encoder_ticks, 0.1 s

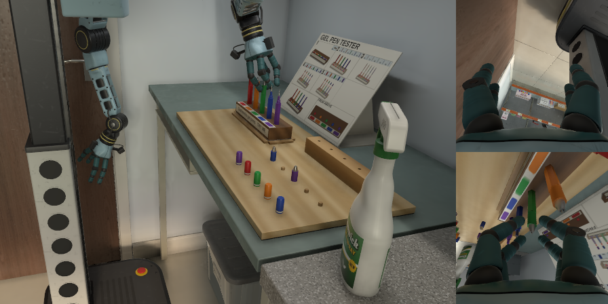R joints 83 27 -104 97 61 -89 39, 497 -139 1059, 26 -34 -91, 81 59 1, 20, tips 18 -18 131, 19 18 131, -19 18 131, -19 -18 131. L joints -13 22 -51 45 -147 49 -46, -20 284 642, -51 8 -86, 27 -93 -25, 112, tips 19 66 131, 19 -66 131, -19 -66 131, -19 66 131. Torso joints 898. Base. Camera 15 -1149 1323, 32 86 -40, 94 -32 5
2991,2351,865,3152,2741,1034,2496,20,18,-18,131,19,18,131,-19,18,131,-19,-18,131,1905,2294,1471,2555,375,2601,1528,112,19,66,131,19,-66,131,-19,-66,131,-19,66,131,898,0,0,2048

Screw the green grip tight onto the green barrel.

3032,2453,811,3277,2668,1206,2162,20,18,-18,131,19,18,131,-19,18,131,-19,-18,132,1904,2295,1471,2558,375,2602,1529,112,19,66,131,19,-66,131,-19,-66,131,-19,66,131,898,0,0,2048
